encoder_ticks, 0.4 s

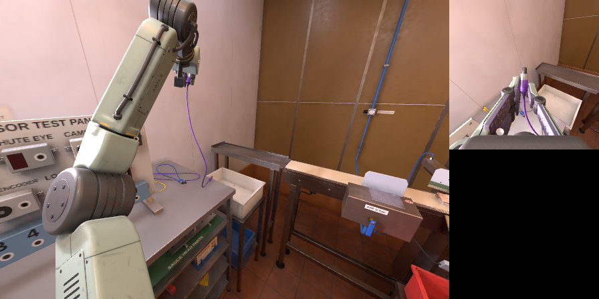R joints -20 118 36 68 -56 -92 -16, 831 -139 1411, 90 -23 -36, -31 -93 -19, 13. Torso joints 582. Base. Head -22 19. Camera 242 -36 1353, 87 -36 -33, -38 -92 0
1816,3388,2459,2827,1413,1005,1866,13,582,0,0,2048,1793,2268

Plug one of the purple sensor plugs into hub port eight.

1817,3379,2396,2857,1531,1093,1827,0,582,0,0,2048,1793,2268
